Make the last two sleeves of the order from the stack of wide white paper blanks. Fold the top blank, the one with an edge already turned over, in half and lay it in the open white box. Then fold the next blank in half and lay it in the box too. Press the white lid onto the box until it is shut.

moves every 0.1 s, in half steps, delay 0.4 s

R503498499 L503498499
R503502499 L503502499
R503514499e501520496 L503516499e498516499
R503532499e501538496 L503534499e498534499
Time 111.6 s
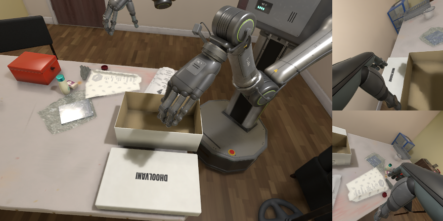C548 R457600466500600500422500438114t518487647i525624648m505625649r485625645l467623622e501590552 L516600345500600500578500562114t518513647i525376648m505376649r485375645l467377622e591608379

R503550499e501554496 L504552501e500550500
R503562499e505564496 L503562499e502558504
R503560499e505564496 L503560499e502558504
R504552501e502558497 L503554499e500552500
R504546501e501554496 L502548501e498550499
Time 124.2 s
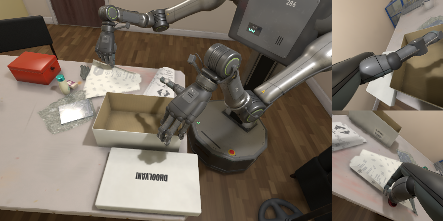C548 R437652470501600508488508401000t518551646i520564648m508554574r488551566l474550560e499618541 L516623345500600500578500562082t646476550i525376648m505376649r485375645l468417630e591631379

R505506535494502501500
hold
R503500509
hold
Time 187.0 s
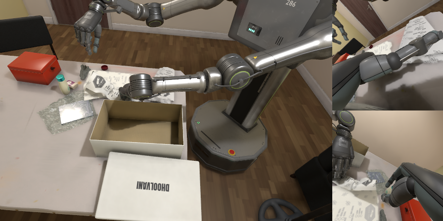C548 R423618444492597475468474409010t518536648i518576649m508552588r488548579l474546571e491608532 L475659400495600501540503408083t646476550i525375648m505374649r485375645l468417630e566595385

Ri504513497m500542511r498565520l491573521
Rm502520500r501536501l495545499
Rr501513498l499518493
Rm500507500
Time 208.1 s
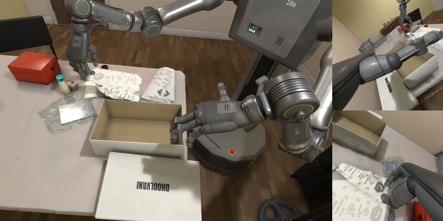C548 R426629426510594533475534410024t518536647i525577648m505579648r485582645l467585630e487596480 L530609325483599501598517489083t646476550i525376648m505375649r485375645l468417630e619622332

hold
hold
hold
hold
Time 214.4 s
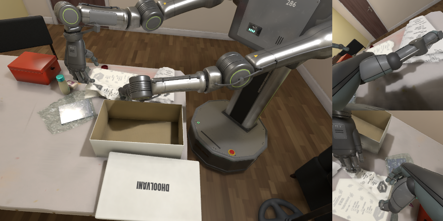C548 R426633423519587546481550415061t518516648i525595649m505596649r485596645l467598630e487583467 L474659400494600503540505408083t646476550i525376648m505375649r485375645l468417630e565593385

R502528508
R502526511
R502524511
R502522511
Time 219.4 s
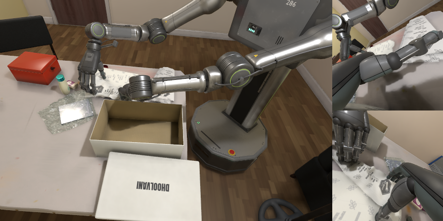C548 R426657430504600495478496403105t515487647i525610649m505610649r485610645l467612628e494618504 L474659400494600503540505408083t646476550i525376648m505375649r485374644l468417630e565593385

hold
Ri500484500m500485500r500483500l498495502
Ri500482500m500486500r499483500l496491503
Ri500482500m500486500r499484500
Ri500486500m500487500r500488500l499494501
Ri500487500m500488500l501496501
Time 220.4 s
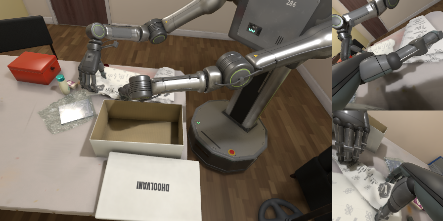C548 R426657430504600494478495403090t516486646i525594650m505593649r484590645l463602631e495619505 L474659400494600503540505408083t646476550i525376648m505374649r485374644l468417630e565593385

Rl502494500
hold
Rl501496499
Rl501496499
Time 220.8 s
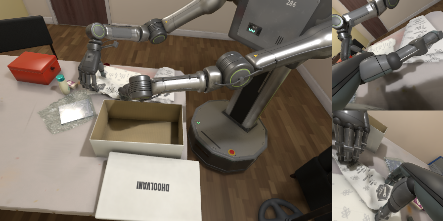C548 R426657430504600494478495403081t515486646i525586650m505585649r485585645l464596631e495619505 L474659400494600503540505408083t646476550i525376648m505374649r485374644l468417630e565593385

hold
R502496501
R502494501499498502500
R502492501
R503494499
hold
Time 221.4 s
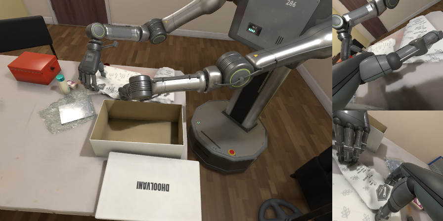C548 R426657430504600494478495403081t515487647i525586650m505585649r485585645l467588630e495619505 L474659400494600503540505408083t646476550i525376648m505374649r485374644l468417630e565593385

hold
Rt502512502
Rt503515502
Rt503516501
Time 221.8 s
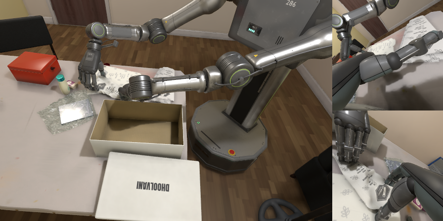C548 R426657430504600494479495402080t515487647i525585650m505585649r485585645l467587630e494619505 L474659400494600503540505408083t646476550i525376648m505374649r485374644l468417630e565593385

Rt502514500
hold
hold
hold
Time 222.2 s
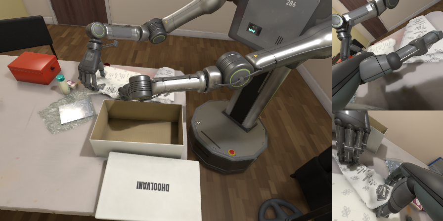C548 R426656430504600494479495402070t517497648i525585650m505585649r485585645l467587630e494619505 L474659400494600503540505408083t646476550i525376648m505374649r485374644l468417630e565593385

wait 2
R503482499503502499500t500511500i500513499m500513500r500513500l501510500
R501462498508502498500t500509500i500519499m500516500r500515500l500515500
R500440500516508494500t500504500i499523498m500517499r500516500l500518500
R499428502521514490500t501494500i500514499m500513499r500513500l500511499
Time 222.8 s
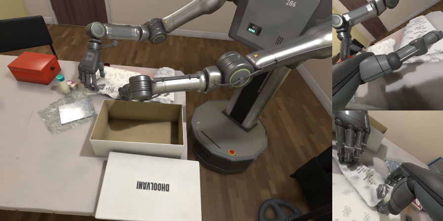C548 R426656430504600494479495402062t518506648i525586650m505585649r485585645l467587630e494619505 L474659400494600503540505408083t646476550i525376648m505374649r485374644l468417630e565593385

R499426504522520489500t500488500i500508500m500512500r500512500l501507498
R498432506521520490500t500486500i500506501m500511500r500512500l500508497
R499454504514512493500t500486500i500507501m500511500r500512499l500510496
R502476501508506496500t500487500i500505501m500511500r500511499l500509496
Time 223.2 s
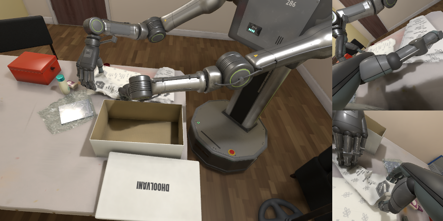C548 R426650431506600499476501403074t518513648i525607648m505601649r485601645l467605630e493616504 L474659400494600503540505408083t646476550i525375648m505374648r485375645l468417630e565593385

Rt500489499i500506500m500511500r500510500l500509496
Ri500505500r500507500
Ri500505499l499505498
hold
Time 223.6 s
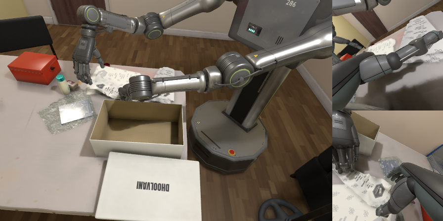C548 R425640432512599509467513406103t518496648i525617649m505616649r485617645l467615626e489609499 L474659400494600503540505408084t646476550i525375648m505374648r485374645l468417630e565593385

hold
hold
hold
hold
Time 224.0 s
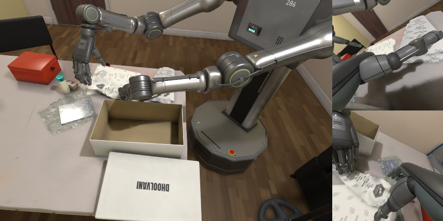C548 R425640432513599510467514407114t518487647i525623649m504625649r485625645l467622623e489609498 L474659400494600503540505408083t646476550i525375648m505374648r485374645l468417630e565593385

L509486501
L512470501
L512454501
L512444501
L516430498500498500500
L521416495503496499500
L526406491503496499500
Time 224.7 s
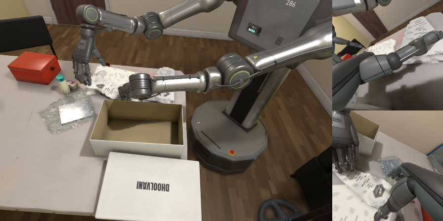C548 R425640432513599510467514407114t517487647i525623649m504625649r485625645l467622623e489609498 L474657400495600502540504408083t646476550i525375648m505375649r485375645l468417630e566595385

L526398486503494499500
L528396487503494499500
L529394486503494499500
L535398478503496502500
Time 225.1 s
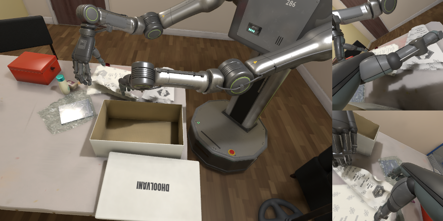C548 R425640432513599510467514407114t517487647i525623649m504625649r485625645l467622623e489609498 L476645399494600502541504409083t646476550i525376648m505375649r485375645l468417630e568600385

L541406465503492502500
L549424446503482502500
L557440430504470501500
L566462414504462501500
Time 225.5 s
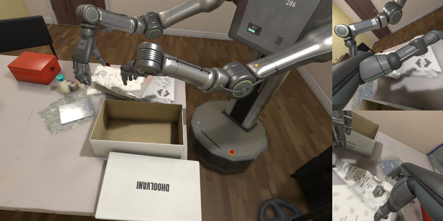C548 R425640432513599510467514407114t517487647i525623649m504625649r485625645l467622623e489609498 L481627397494600504544506411083t646476550i525376648m505375649r485375645l468417630e569602382

L571478403504458501500
L573490395504458501500
L576494392503458502500
L576494392503458502500
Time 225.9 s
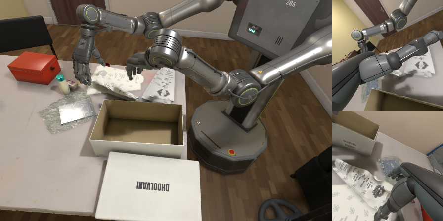C548 R425640432513599510467514407114t517487647i525623649m504625649r485625645l467622623e489609498 L488614387491600505555509417083t646476550i525376648m505375649r485375645l468417630e573605376

L576494392503458502500
L575494394503458502500
R504498501 L575494394503458502500
R517504497499502502500 L575492394503458502500
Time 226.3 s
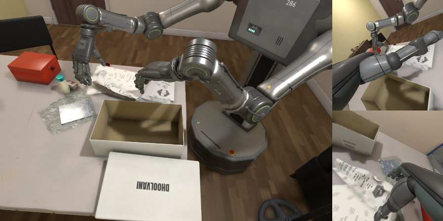C548 R425640432513599510467514407114t517487647i525623649m504625649r485625645l467622623e489609498 L501612369489599505574512434083t646476550i525376648m505375649r485375645l468417630e583614365

R532510492495504504500 L576492395504458501500
R546514490494506505500 L576494395503458502500
R552516487493506507500 L575494394503458502500
R555518487493508507500 L573494395503458502500
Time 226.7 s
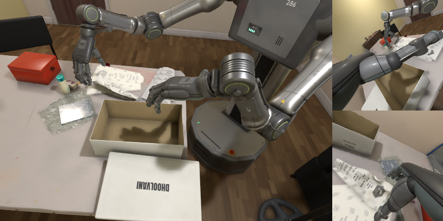C548 R425640432513599510467514407114t517487647i525623649m504625649r485625645l467622623e489609498 L513611350486599504588514455083t646476550i525376648m505375649r485375645l468417630e596620352

R556520485492508504500 L571492398503460502500
R552518487492508504500 L560494415502466501500
R547516488494506505500 L547496435502474501500
R531510494 L527496463500484500500
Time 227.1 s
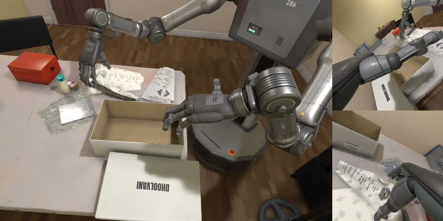C548 R432643430509599506463509407114t517487647i525623649m504625649r485625645l467622623e493616502 L526610332483599502596517480083t646476550i525376648m505375649r485375645l468417630e611622338

L514498483
hold
hold
hold
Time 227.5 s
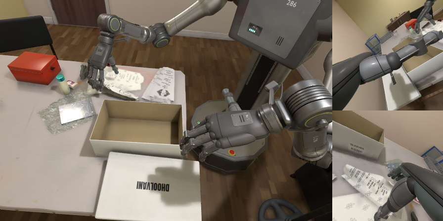C548 R441646427506600502459504409114t517487647i525623649m504625649r485625645l467622623e499625505 L535609317482598501598518499083t646476550i525376648m505375649r485375645l468417630e625621328

hold
R504498493508500496500t500507501i500496500m500496500r500496500l500497502
R508500484520502492500t500509501i500495500m500495500r500495500l500496502
R510502475529502489500t500508501i500496500m500495500r500495500l500496502
R512502472534502489500t500505500i500501498m500495500r500495500
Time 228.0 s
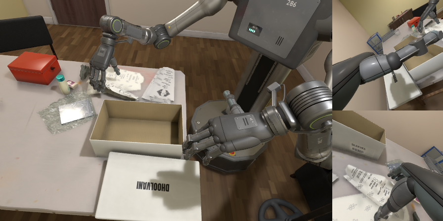C548 R442647427506600501459504409114t517487647i525623649m504625649r485625645l467622623e500627506 L536609316483598500598517501083t646476550i525376648m505375649r485375645l468417630e627621327

R512502472535502488500t500505500i500504498m500495500r500495500
R513502470536502486500m500495500r500495500
R513502470538502487500t500505500i500499499m500495500r500495500
R514502473537502489500t500505500i500496500m500495500r500495500
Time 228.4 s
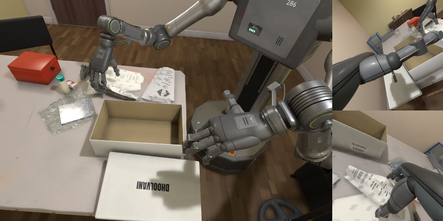C548 R443647425510599510458514410104t518496648i525614651m505620649r485621645l467618625e499625498 L536609316483598500598517501083t646476550i525376648m505375649r485375645l468417630e627621327

R512502475534502489500t500505500i500496500m500495500r500495500
R512502479530502491500t500505500i500495500m500495500r500495500
R507500486519502493500t500505500m500495500r500495500
Rt500504500i500496500m500495500r500495500l500503498
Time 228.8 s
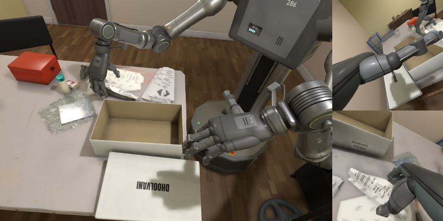C548 R445648421519593531459536416097t518501648i525617649m505614649r485614645l467617625e498618482 L536609316483598500598517501083t646476550i525376648m505375649r485375645l468417630e627621327

R503498499503500499500t500504500i500495500m500495500r500495500
Rt500504500m500495500r500495500l500504498
Rt500504500i500496500m500495500r500495500l500504498
Rt500504500i500495500m500495500r500495500
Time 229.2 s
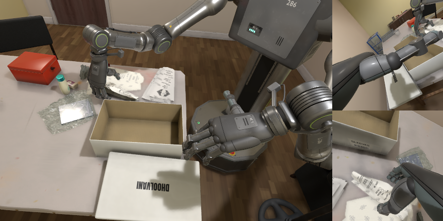C548 R447648418525584547461554425085t518507648i525610649m505608649r485608644l467617625e499611469 L536609316483598500598517501083t646476550i525376648m505375649r485375645l468417630e627621327

Rt500503500m500495500r500495500
Rt500503500i500495500m500495500r500495500
Rt500503500i500495500m500495500r500495500
Rt500503500i500495500m500495500r500495500
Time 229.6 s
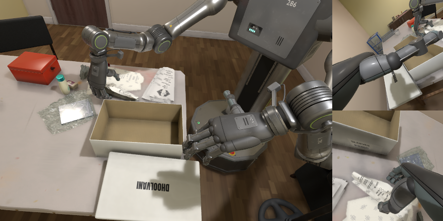C548 R447648418526584549461555426074t518511648i525606649m505602649r485602644l467622623e499611468 L536609316483598500598517501083t646476550i525376648m505375649r485375645l468417630e627621327

Rt500503500i500495500m500495500r500495500
Rt500503500i500495500m500495500r500495500
Rt500503500i500495500m500495500r500495500
Rt500503500i500495500m500495500r500495500
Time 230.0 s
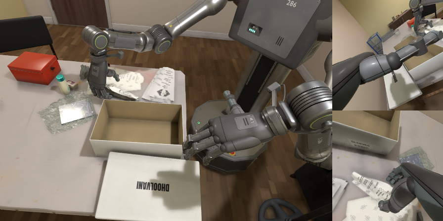C548 R447648417525584548461555426065t518515648i525600649m505596649r485596644l467623622e499611468 L536609316483598500598517501083t646476550i525376648m505375649r485375645l468417630e627621327

Rt500503500i500495500m500495500r500495500
Rt500503500i500495500m500495500r500495500
Rt500503500i500495500m500495500r500495500
Rt500503500i501495500m500495500r500495500
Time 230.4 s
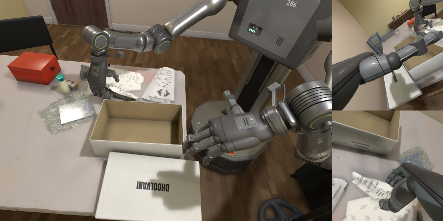C548 R447648418525584548461555426055t518518648i525593649m505589649r485590645l467623622e499611468 L536609316483598500598517501083t646476550i525376648m505375649r485375645l468417630e627621327

Rt500503500i501495500m500495500r500495500
Rt500503500i500495500m500495500r500495500
Rt500503500i500495500m500495500r500495500
Rt500503500i500495500m500495500r500495500
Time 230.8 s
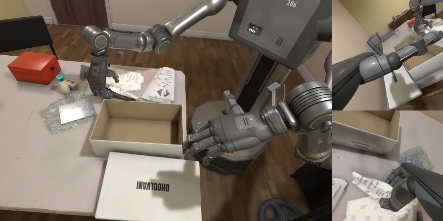C548 R447648418525584548461555426045t518522648i524587649m505583649r485583645l467623622e499611468 L536609316483598500598517501083t646476550i525376648m505375649r485375645l468417630e627621327

Rt500504500i500495500m500495500r500495500
Rt500504500i500495500m500495500r500495500
Rt500504500i500495500m500495500r500495500
Rt500504500i500494500m500495500r500495500
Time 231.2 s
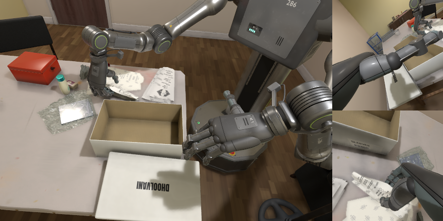C548 R447648418525584548461555426036t518525648i525581649m505577649r485577645l467623622e499611468 L536609316483598500598517501083t646476550i525376648m505375649r485375645l468417630e627621327

Rt500504500i500494500m500495500r500495500
Rt500504500i500494500m500495500r500495500
Rt500504500i500494500m500495500r500495500
Rt500504500i500494500m500495500r500495500
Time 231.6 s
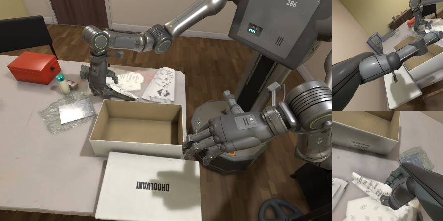C548 R447648418525584548461555426025t518529648i525575649m505571649r485571645l467623622e499611468 L536609316483598500598517501083t646476550i525376648m505375649r485375645l468417630e627621327

Rt500504500i500494500m500495500r500495500
Rt500504500i500493500m500495500r500495500
Rt500505500i500493499m500495500r500495500
Rt500505500
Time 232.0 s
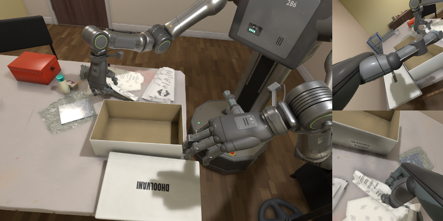C548 R447648418525584548461555426014t518534648i525568650m505565649r485565645l467623622e499611468 L536609316483598500598517501083t646476550i525376648m505375649r485375645l468417630e627621327

Rt500505500
Rt500506500
Rt500506500
Rt500507499
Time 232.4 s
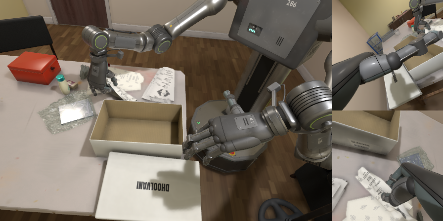C548 R447648418525584548461555426004t518538648i525560650m505559650r485559645l467623622e499611468 L536609316483598500598517501083t646476550i525376648m505375649r485375645l468417630e627621327

R501498503t500508499
Rt500505498i500498499
Rt500509497i499495498m500497498
Rt500513495i499492497m500496497
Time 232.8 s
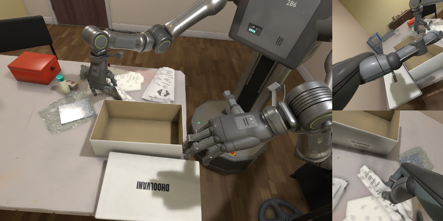C548 R447648418525584548461555426000t518542649i525558649m505558650r485557645l467623622e499611468 L536609316483598500598517501083t646476550i525376648m505375649r485375645l468417630e627621327

Rt501515495i499491497l500499501
hold
hold
hold
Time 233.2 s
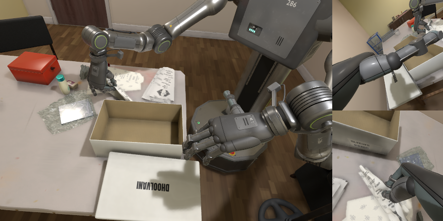C548 R447648418525584548461555426000t518544649i525559649m505558650r485557645l467623622e499611468 L536609316483598500598517501083t646476550i525376648m505375649r485375645l468417630e627621327

hold
hold
hold
R502482501496498502500
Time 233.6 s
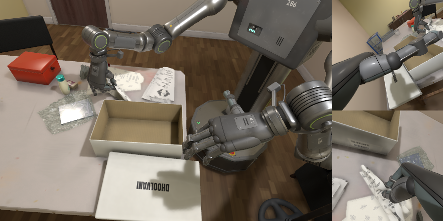C548 R447648418525584548461555426000t518545648i526558649m504557649r485557645l467622623e499611468 L536609316483598500598517501083t646476550i525376648m505375649r485375645l468417630e627621327

R503466502493496503500
R503452502491494506500
R504448501489492505500
R507446497489490505500
R509442497488486504500
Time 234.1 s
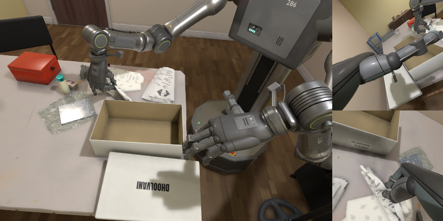C548 R447647418525584548461554425000t518545648i526558649m504557649r485557645l467622623e499611468 L536609316483598500598517501083t646476550i525376648m505375649r485375645l468417630e627621327

R514436493483478503500
R518430488481472504500
R522426486478468504500
R523424484478466504500
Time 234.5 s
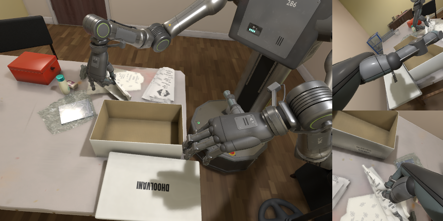C548 R447639417519588543464548420000t518545648i526558649m504557649r485557645l467622623e497611471 L536609316483598500598517501083t646476550i525376648m505375649r485375645l468417630e627621327

R523426484478464504500
R523428484479466503500
R521434487481468504500
R517442490483474503500
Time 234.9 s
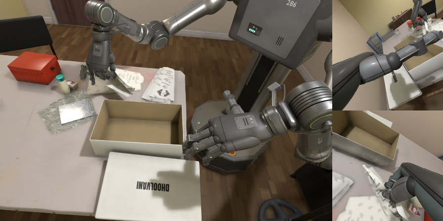C548 R449627414510593535477537410000t518545648i526558649m504557649r485557645l467622623e495609473 L536609316483598500598517501083t646476550i525376648m505375649r485375645l468417630e627621327

R512462493489484502500
R507482497494492498500
hold
R502498501
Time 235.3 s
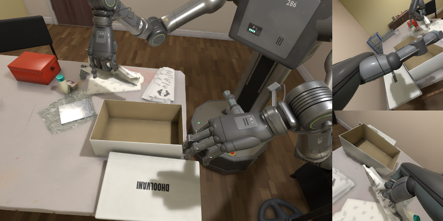C548 R453615411501597524495524403000t518545648i526557649m504557649r485557645l467622623e493605475 L536609316483598500598517501083t646476550i525376648m505375649r485375645l468417630e627621327

hold
hold
R514494483497496501500
R526490462496492499500
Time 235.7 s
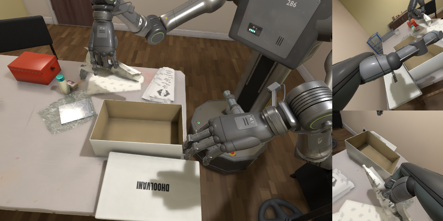C548 R453612410500598521501521402000t518545648i526557649m504557649r485557645l467622623e491604476 L536609316483598500598517501083t646476550i525376648m505375649r485375645l468417630e627621327

R541484436493488500500
R549480420490486500500
R558480411488484499500
R562484409488484499500
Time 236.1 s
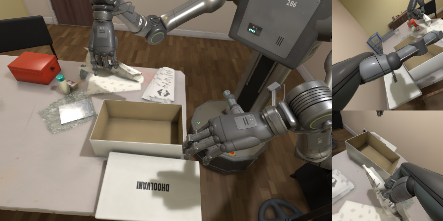C548 R454612408500598520502520402000t518545648i526557649m504557649r485557645l467622623e492604475 L536609316483598500598517501083t646476550i525376648m505375649r485375645l468417630e627621327

R565492411494486498500
R567496412498490499500
R568500413499494497500
R571504413501494498500
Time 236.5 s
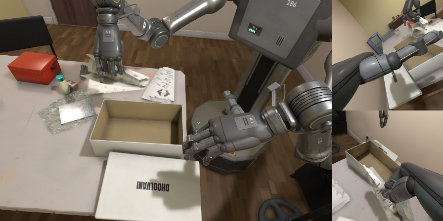C548 R463609394499599514511515402000t518545648i526557649m504557649r485557645l467622623e495603466 L536609316483598500598517501083t646476550i525376648m505375649r485375645l468417630e627621327

R573506414501494498500
R572510416501494498500
R566522424501496498500
R555538436504496498500
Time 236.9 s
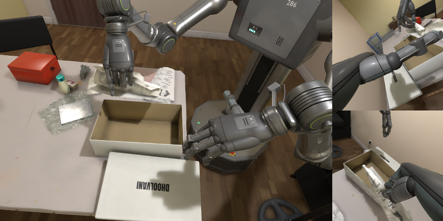C548 R474609378499599513517513402000t518545648i526557649m504557649r485557645l467622623e502602453 L536609316483598500598517501083t646476550i525376648m505375649r485375645l468417630e627621327

R539556456507498500500
R524568475511498502500
R513578492512500503500
R504578501512500503500
